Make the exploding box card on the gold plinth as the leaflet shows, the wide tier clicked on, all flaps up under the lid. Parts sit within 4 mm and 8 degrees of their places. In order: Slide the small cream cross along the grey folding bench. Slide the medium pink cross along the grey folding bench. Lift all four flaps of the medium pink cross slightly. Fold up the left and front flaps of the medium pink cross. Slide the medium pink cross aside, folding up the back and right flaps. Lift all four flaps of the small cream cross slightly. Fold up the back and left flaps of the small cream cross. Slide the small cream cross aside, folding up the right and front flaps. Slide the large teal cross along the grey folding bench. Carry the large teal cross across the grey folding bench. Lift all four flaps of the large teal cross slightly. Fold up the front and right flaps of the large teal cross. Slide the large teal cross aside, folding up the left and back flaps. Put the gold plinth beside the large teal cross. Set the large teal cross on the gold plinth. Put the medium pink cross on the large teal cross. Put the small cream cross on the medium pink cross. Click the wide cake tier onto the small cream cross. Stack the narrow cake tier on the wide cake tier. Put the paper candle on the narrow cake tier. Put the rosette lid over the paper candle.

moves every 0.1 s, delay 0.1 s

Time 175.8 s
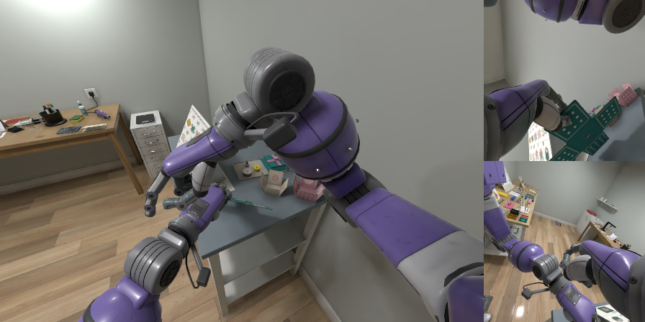C537 R483561295493599485400493502000t533578595i529610621m505540564r490538559e559570310 L491598331523567571461573444000t516458623i521445625m504449625r488451621e438610222

L496524487
L495522486
L496522486
L496523485
L496523487t499484493i499512495r500501500
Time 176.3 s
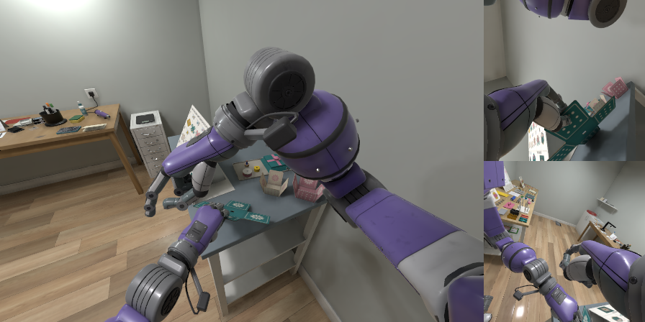C537 R483561295493599485400493502000t533578595i529610621m505540564r490538559e559570310 L489610324522567570462573443000t516458623i521445625m504449625r488451621e438612212

L496524489
L497524490
L498524490
L498524492
L498522495
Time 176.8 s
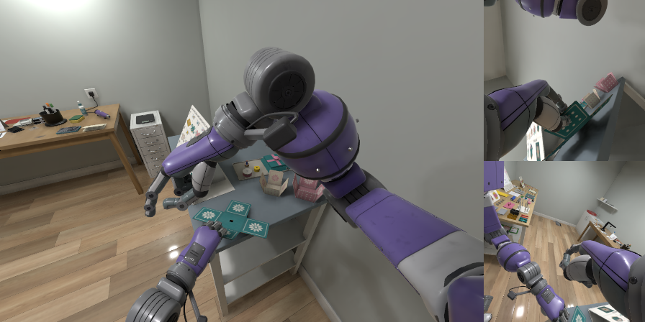C537 R483561295493599485400493502000t533578595i529610621m505540564r490538559e559570310 L487622318522567570462573443000t515458623i521446625m504449626r488451621e436611204

L499521496
L499521496
L499518497
L499514498
L500508499
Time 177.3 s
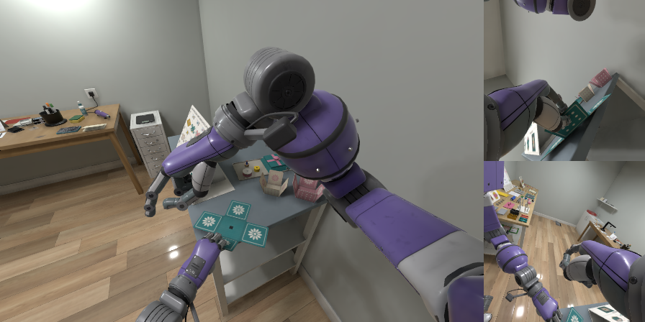C537 R483561295493599485400493502000t533578595i529610621m505540564r490538559e559570310 L486632316522567571462573443000t515458623i521446625m504449626r488451621e435611202

hold
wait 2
Lt499492497i500506498m500503498
Lt499500500i500501500m500501500r500501500
Lt500501500i500499500m500499500r500499500
Lt500501500i500498500m500498500r500498500
